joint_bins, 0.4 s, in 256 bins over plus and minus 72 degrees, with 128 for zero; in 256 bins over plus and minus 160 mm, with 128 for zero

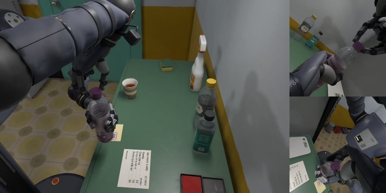R joints 110 -5 -98 71 -43 114 42, 403 53 1173, 0 4 -100, -81 -59 -2, 23, tips 11 27 124, 24 65 125, 7 66 125, -10 43 56, -22 42 50. L joints 39 57 -87 132 117 39 15, 405 25 1060, 20 -98 -1, -98 -20 -6, 24, tips 16 -28 122, 21 -71 124, 4 -63 123, -12 -66 121, -27 -76 109. Torso joints 764. Camera 594 -354 1506, -10 76 -65, 99 11 -2

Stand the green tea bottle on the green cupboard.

127 131 127 128 134 123 140 22 129 128 127 128 128 128 128 128 128 128 128 128 128 128 128 128 128 128 128 128 128 128 23 128 128 128 128 128 128 128 128 128 128 128 128 128 128 128 128
